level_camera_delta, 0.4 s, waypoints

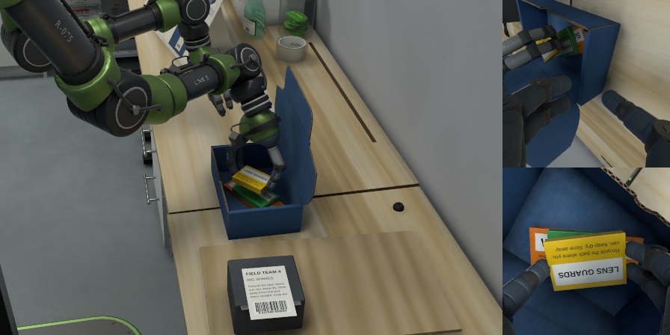R 35 848 1116, -6 99 -8, -80 0 60, 70, tips 0 -43 145, 12 44 147, -12 44 147. L -39 790 1292, 40 68 -61, -15 71 69, 30, tips 0 24 145, 12 -23 147, -12 -23 146. Base. Camera 922, 2 60 80, 100 -3 0

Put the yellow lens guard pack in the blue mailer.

R500524500500500500485t500509499i500491500m500492500 L500500500500500500501t500500500i500500500m500499500 B500500500
